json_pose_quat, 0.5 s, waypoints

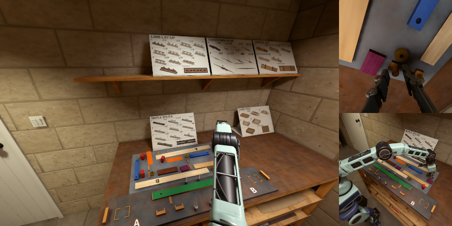R 657 -467 49, 23 -27 -93, 77 64 1, 31. Base. Camera 10 114 691, 90 -21 -39, -23 -97 0
{"arm": {"position": [0.657, -0.467, 0.049], "rotation": [0.165, 0.416, 0.891, -0.074], "gripper": 0.031}, "base": [0.000, 0.000, 0.000]}

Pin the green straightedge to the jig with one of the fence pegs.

{"arm": {"position": [0.656, -0.468, 0.048], "rotation": [0.165, 0.413, 0.893, -0.073], "gripper": 0.006}}
